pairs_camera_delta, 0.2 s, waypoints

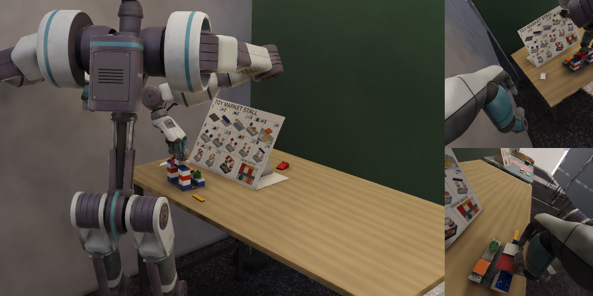R -165 43 2096, 9 91 40, 54 30 -79, 9, tips 24 37 134, 27 76 136, 9 56 79. L -509 -153 2291, 4 98 20, -83 15 -54, 23, tips 24 -28 133, 25 -88 135, 8 -55 93. Base. Camera 826, 0 -95 -32

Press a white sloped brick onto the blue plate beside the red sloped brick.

R: position x=-1 y=+2 z=+3 rotation rx=+0.1 ry=-0.1 rz=+0.0 grip=-9 thumb thumb_x=+1 thumb_y=+10 thumb_z=-4 index index_x=+2 index_y=-10 index_z=-5 middle middle_x=+0 middle_y=+0 middle_z=+0 | L: position x=+0 y=+0 z=+0 grip=+1 thumb thumb_x=+0 thumb_y=+0 thumb_z=+0 index index_x=+0 index_y=+0 index_z=+0 middle middle_x=+0 middle_y=+0 middle_z=+0 | base forward=+0 left=+0 turn_left=+0.0
